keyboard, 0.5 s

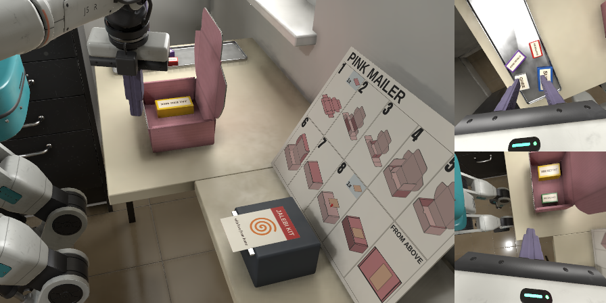R -171 436 740, -7 96 27, 100 8 1, 0. L -254 518 1327, 2 100 -2, -3 -2 -100, 56. Base. Camera 607, 1 59 81, 100 -1 0

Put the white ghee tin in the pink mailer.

L> a8 f2 w25 i1 q4 j1
